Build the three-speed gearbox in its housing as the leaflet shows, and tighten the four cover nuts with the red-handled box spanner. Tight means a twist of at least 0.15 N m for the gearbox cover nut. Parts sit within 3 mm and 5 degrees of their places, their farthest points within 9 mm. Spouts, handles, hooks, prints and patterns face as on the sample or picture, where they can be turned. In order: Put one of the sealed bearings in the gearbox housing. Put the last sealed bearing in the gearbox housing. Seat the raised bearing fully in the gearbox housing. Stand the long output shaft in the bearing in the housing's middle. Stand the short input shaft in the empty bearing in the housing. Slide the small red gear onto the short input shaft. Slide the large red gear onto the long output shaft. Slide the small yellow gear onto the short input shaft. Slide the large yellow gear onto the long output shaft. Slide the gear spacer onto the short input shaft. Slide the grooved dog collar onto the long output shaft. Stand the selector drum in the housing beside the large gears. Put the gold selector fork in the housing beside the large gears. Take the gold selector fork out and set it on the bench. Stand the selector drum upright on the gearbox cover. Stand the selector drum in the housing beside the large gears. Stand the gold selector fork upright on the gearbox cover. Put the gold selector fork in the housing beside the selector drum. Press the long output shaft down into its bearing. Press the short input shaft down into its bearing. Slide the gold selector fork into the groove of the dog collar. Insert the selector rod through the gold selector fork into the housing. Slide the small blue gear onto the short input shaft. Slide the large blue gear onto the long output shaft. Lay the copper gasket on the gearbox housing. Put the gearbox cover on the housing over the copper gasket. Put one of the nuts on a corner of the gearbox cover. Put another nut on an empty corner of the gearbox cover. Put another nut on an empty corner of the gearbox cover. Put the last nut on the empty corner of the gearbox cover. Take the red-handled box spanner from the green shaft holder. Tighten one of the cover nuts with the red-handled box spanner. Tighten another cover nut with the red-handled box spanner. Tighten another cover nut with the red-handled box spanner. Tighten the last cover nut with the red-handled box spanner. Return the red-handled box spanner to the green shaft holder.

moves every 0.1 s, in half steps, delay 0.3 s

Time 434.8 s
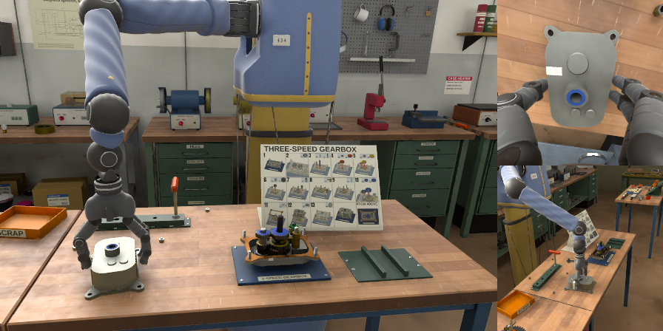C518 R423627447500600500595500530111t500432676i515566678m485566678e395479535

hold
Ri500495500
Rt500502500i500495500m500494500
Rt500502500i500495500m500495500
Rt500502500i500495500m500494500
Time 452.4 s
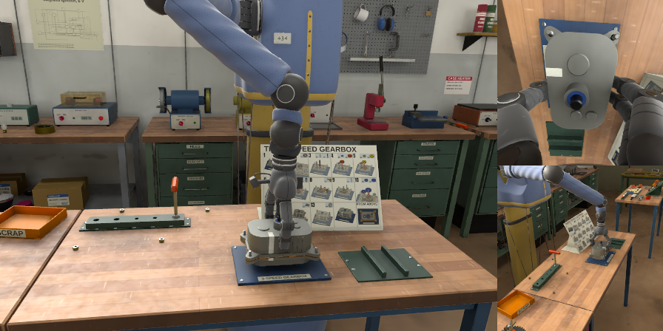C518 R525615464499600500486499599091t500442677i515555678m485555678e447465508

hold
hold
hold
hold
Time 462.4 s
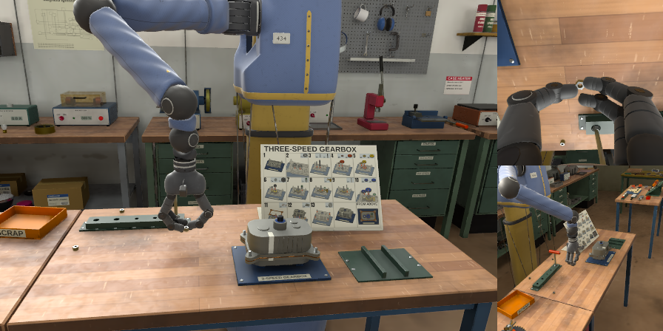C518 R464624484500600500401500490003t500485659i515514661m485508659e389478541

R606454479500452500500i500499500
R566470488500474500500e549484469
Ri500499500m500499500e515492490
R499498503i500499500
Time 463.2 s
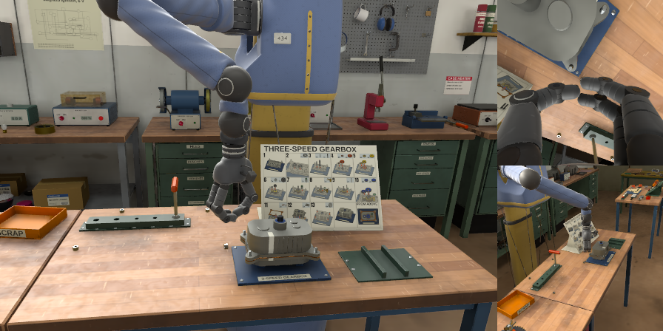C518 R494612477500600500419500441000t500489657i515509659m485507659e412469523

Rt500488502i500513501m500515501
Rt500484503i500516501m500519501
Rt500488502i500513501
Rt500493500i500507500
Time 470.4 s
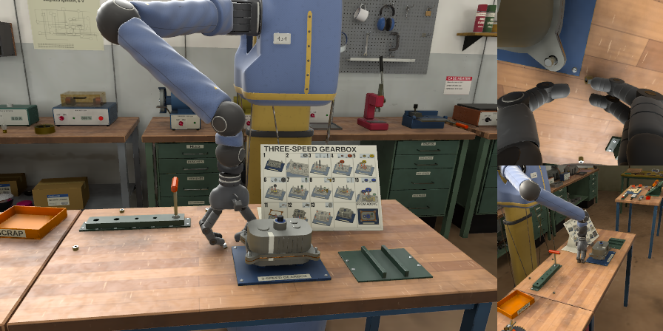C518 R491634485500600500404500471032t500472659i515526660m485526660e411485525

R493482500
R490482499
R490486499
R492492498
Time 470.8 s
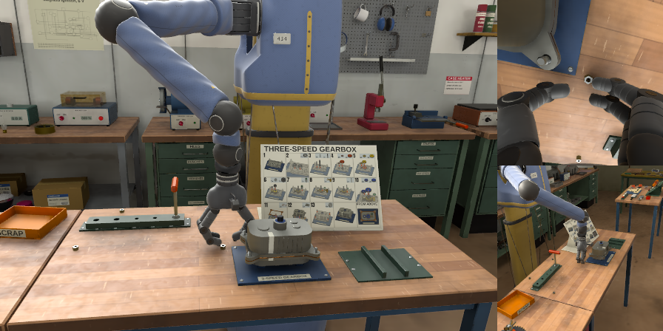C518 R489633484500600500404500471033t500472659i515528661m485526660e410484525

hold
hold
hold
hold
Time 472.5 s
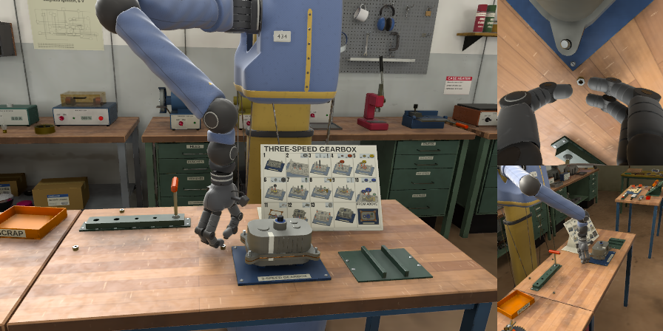C518 R486632481500600501441500420022t500476658i515521659m485521659e412478524

hold
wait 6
R502500503500498500500e518486488
R501506502500492500500e542456473
R503506501498486501500
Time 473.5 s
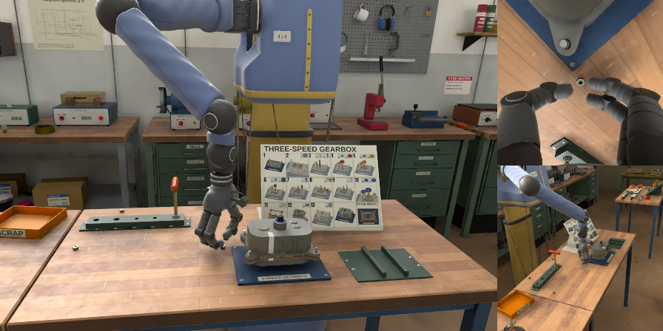C518 R486632481500600500440500420022t500477659i515521660m485521660e412478524

R501506502498486501500
R497506502500490500500e550454475
R497506499e540474481
R501508502
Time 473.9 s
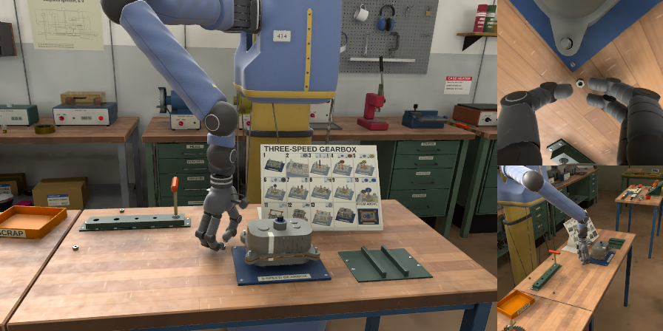C518 R486634481500600500445500417022t500477659i515521660m485521660e418471520

R500510504
R500504500
R501508502
R502496503i500501500
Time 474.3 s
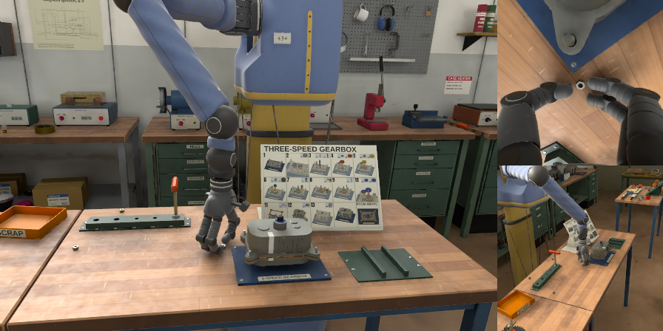C518 R485637481500600501449500414022t500477659i515521660m485521660e425465517

R504496502
R503498501
hold
hold
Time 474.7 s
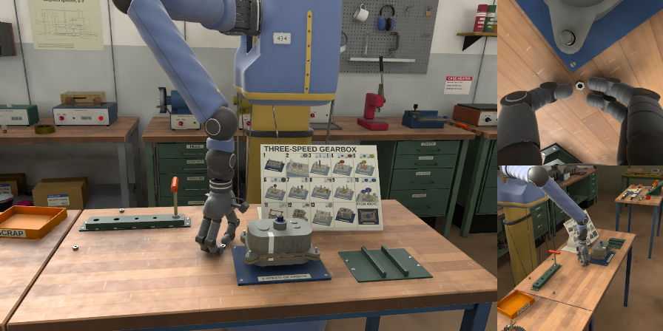C518 R485637481500600500449500414022t500477659i515521660m485521660e425466517

hold
Rt500504500i500496500m500496500
Rt500505500i500495500m500495500
Ri500495500m500495500
Rt500504500i500495500m500495500
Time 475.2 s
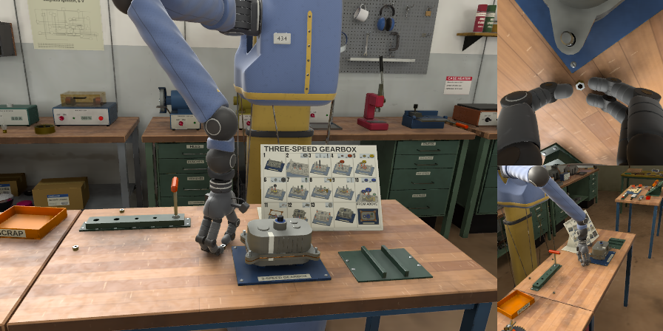C518 R485637481500600500449500414022t500477659i515522660m485521660e425466517

R503498501i500495500m500495500
Rt500503500i500495500m500495500
R502500503t500503500i500495500m500495500
Rt500499500i500501500m500495500
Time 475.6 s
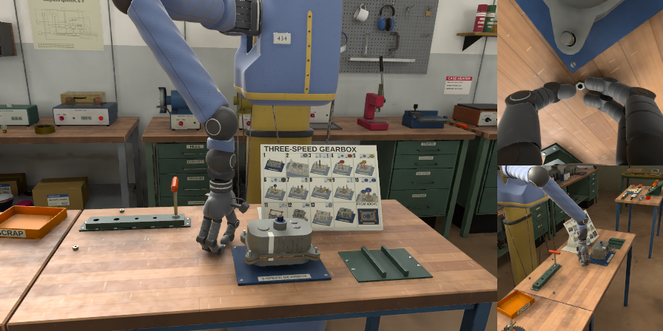C518 R485637481500600500449500414010t500483659i515516660m485515660e425466517

R502498503i500501500m500495500
Rt500501499i500498499m500500499
R501498502t500503499i500496499m500501499
Rm500501499
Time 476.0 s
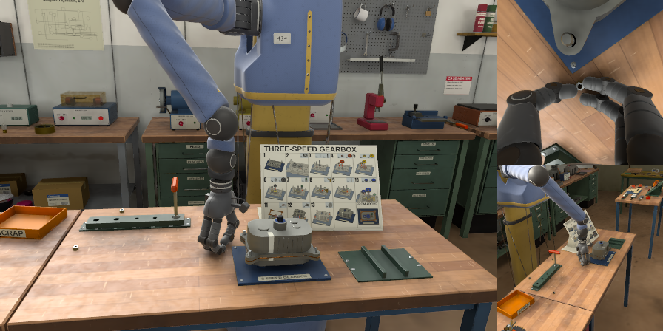C518 R485637481500600500449500414005t500484659i515514660m485510660e425466516

Rt500503499m500499500
hold
Rm500499500
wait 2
R501492502
R501486502
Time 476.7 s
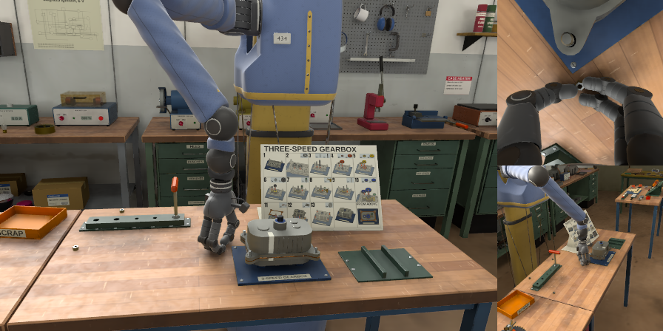C518 R485637481500600500449500414004t500484659i515513660m485508659e425466516

R502480503
R502480503
hold
Rt500503498i500495498
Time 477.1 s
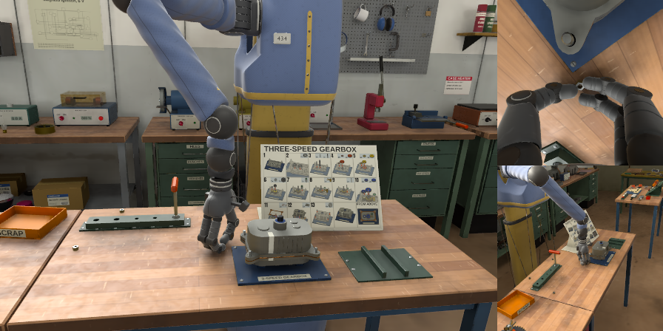C518 R485636481500600500449500414004t500484659i515513661m485508659e424465517

hold
R503496501
hold
hold
hold
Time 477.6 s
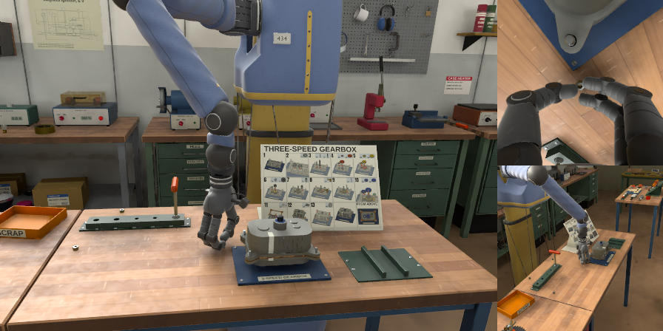C518 R485634481500600500449500414004t500484659i515513661m485508659e424464517

R506474501500508500500e485506507
R513448499500516500500e466508517
R532426494500528500500e464516518
R550416489500538500500e484502508
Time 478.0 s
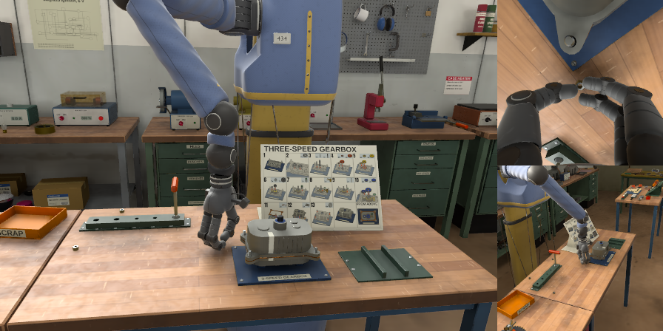C518 R485633481500600500448500415004t500484659i515513661m485508659e424464517

R565416482500538500500e515486493
R568434480500532500500
R546480490501518502500
R521516496
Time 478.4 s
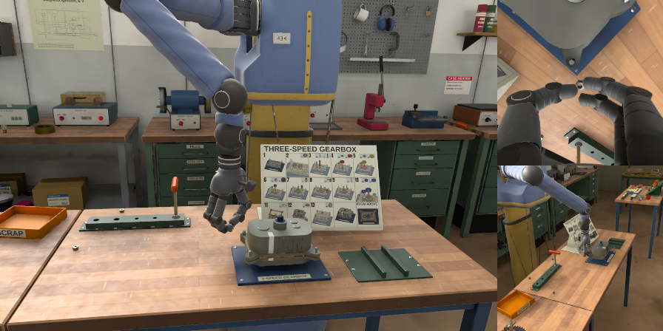C518 R493618478501600500430500428004t500484659i515513661m485508659e417464520

R504530502
R498518501
R499506503
hold
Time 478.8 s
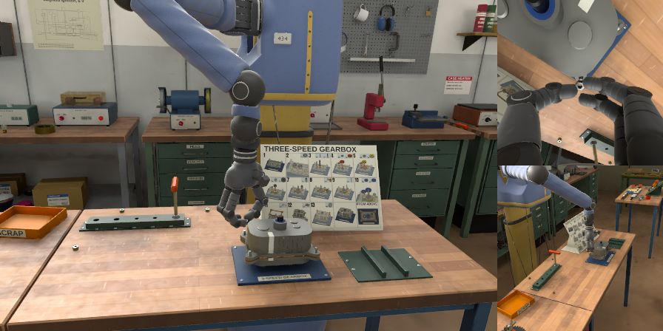C518 R501616476500600501423500437004t500484659i515513661m485508659e423463517

hold
hold
hold
hold
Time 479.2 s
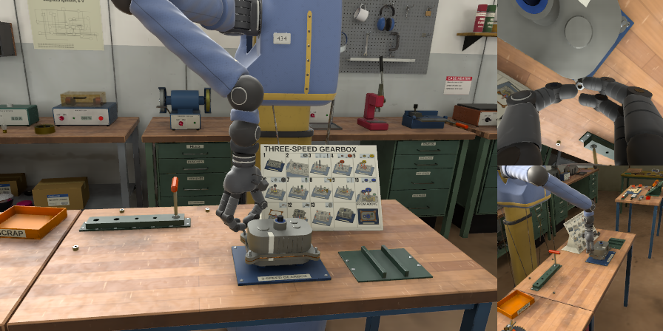C518 R501617476500600501423500437004t500484659i515513661m485508659e424465517

hold
R501500502
R501504502
R501506502
R501508502
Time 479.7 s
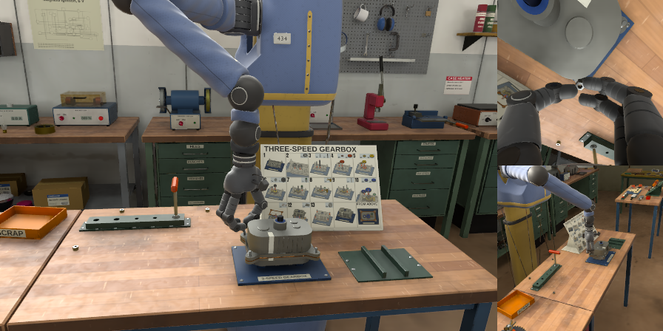C518 R501617476500600500423500437004t500484659i515513661m485508659e424465517

R501508502
R502510503
R502508503
R501508502497500499500
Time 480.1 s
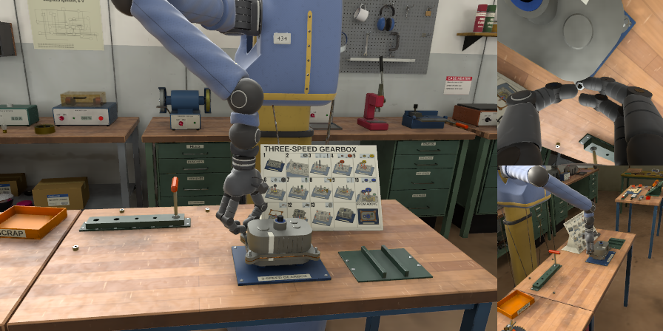C518 R501620476500600501423500437004t500484659i515513661m485508659e424466517

hold
R501496502500500500500
hold
hold
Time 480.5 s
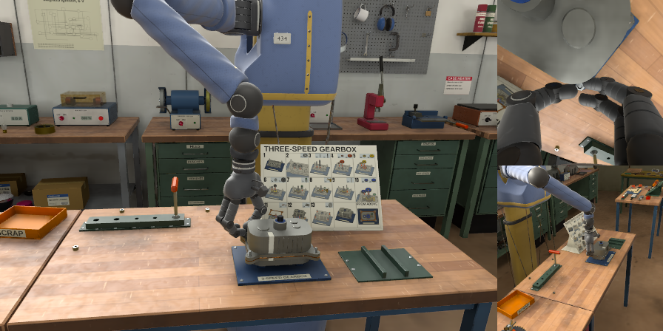C518 R501622476500600500423500436004t500484658i515513660m485508659e424468517

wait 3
Rt500503500i500496498
Rt500501500i500498499
Rt500499500i500501500m500501500
Rt500498500i500502500m500502500
Rt500496500i500503500m500504500
Rt500496500i500504500m500505500
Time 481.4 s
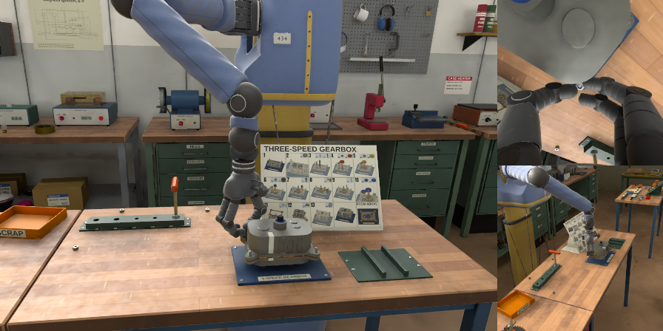C518 R501621476500600500423500436004t500484659i515513661m485508659e424468517

Rt500493500i500508500m500511501
Rt500496500
hold
Ri500501499m500503500
hold
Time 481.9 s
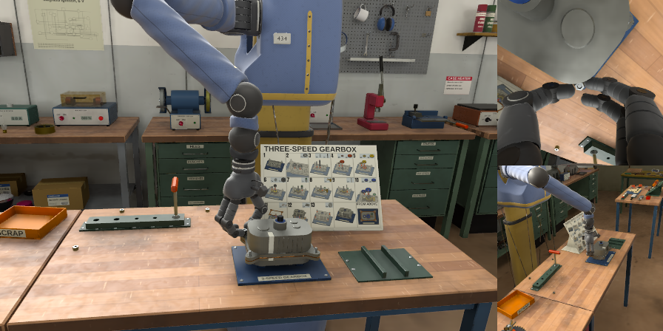C518 R500621476500600500423500436014t500479659i515518661m485514659e424468517

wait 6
R501488502
R501478502
R502456503
R502440506500502500500
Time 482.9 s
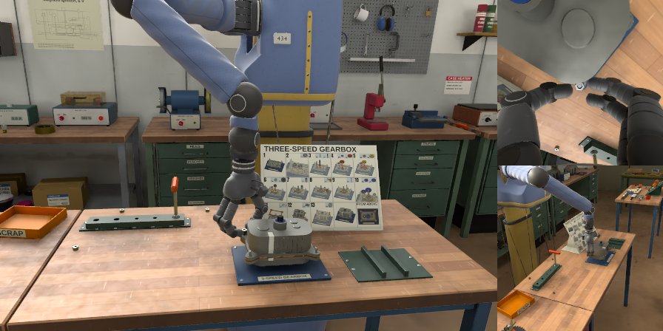C518 R501621476500600500423500436022t500477659i515521660m485521660e424468517

R488454534500510500500
R472488568500518500500
R458516596500528500500
R452528610500536500500e437526538
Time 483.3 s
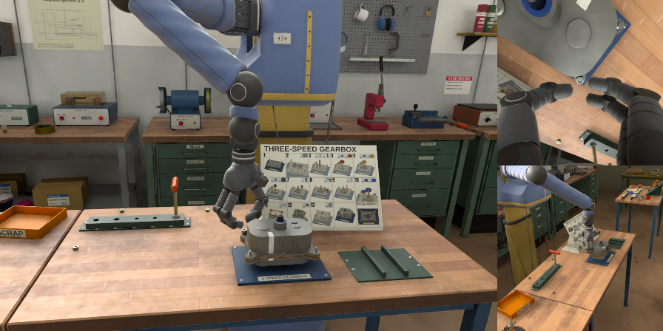C518 R500613476500600500422500437022t500477659i515521660m485521660e422463518

R449532616501542502500
R450530618501546502500
R450526618500546500500
R448526619502546499500e425532558
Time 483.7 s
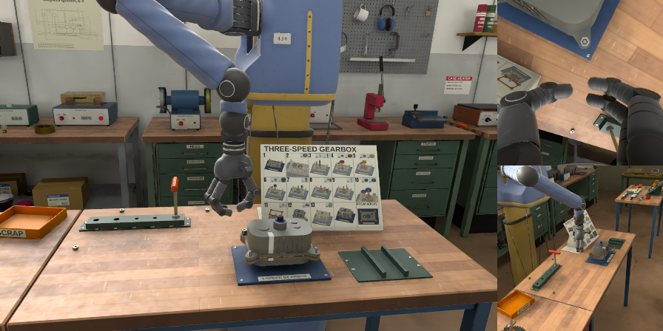C518 R492615494500600499411500453022t500477659i515521660m485521660e409465526

R447526620502544499500e429528563
R449526616500538500500
R454534606501530502500
R464540585501520502500
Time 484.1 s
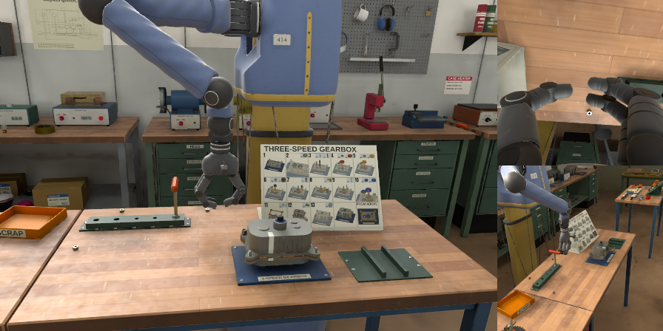C518 R480621519500600499401500487022t500477659i515521660m485521660e393472537

R479532549500510500500
R494524520e483526521
R500510504e491518513
hold
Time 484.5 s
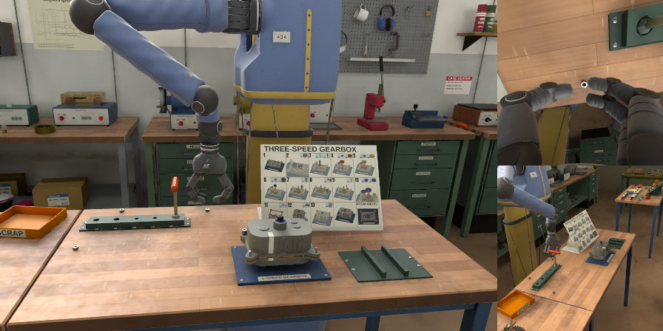C518 R470629541500600500400500509022t500477659i515521660m485521660e382479548

R503496501
hold
R501498502
hold
